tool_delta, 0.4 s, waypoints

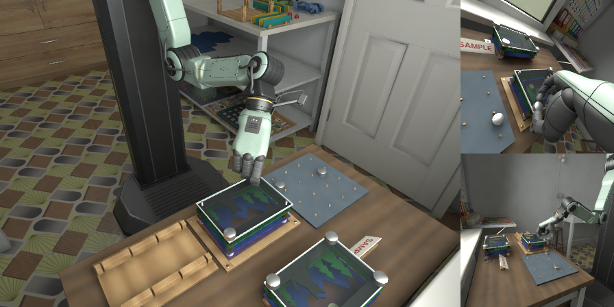R 66 514 571, 0 100 0, -30 0 -95, 8, tips 19 37 129, 27 74 131, 8 54 84, -13 51 75. Base. Camera 1304, 0 61 79, 100 -1 0

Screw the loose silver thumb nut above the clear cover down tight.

R500500500500500500505t504497499i497504500m500500499r500500500 B500500500
